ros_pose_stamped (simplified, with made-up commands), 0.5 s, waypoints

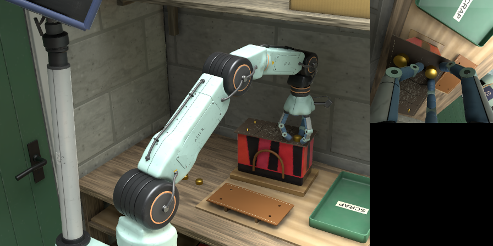R 622 -106 202, -1 0 -100, -100 0 1, 37, tips 0 -27 147, 23 13 146, -23 13 146. Base. Camera -788 -693 990, 73 53 -44, 57 -82 -5
pose: {position: {x: 0.6218, y: -0.1061, z: 0.2024}, orientation: {x: 0.707, y: -0.707, z: -0.003, w: 0.002}}
gripper: {position: 0.0373}
thumb: {thumb_x: 0.0000, thumb_y: -0.0269, thumb_z: 0.1469}
index: {index_x: 0.0234, index_y: 0.0130, index_z: 0.1464}
middle: {middle_x: -0.0229, middle_y: 0.0130, middle_z: 0.1462}
base: {forward: 0.0000, left: 0.0000, turn_left: 0.000}

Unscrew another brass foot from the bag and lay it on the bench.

pose: {position: {x: 0.6218, y: -0.1061, z: 0.2025}, orientation: {x: 0.717, y: -0.697, z: -0.003, w: 0.002}}
gripper: {position: 0.0230}
thumb: {thumb_x: 0.0000, thumb_y: -0.0187, thumb_z: 0.1464}
index: {index_x: 0.0170, index_y: 0.0102, index_z: 0.1465}
middle: {middle_x: -0.0171, middle_y: 0.0101, middle_z: 0.1463}
